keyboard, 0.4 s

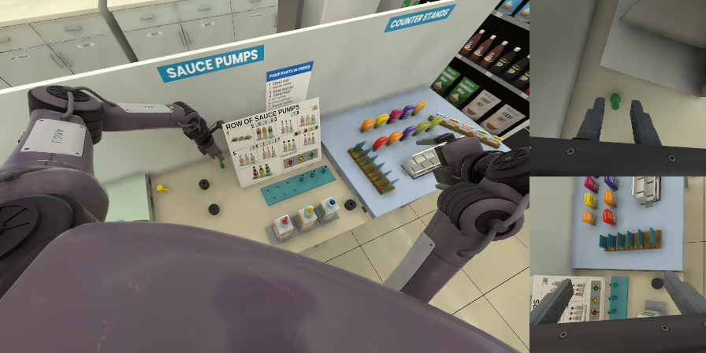R 411 389 260, 20 77 61, 44 49 -75, 110. L -206 705 516, 21 97 14, 57 0 -82, 31. Base. Camera 1581, 0 87 50, 100 0 0

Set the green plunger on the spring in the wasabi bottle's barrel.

L> a2 f35 s1
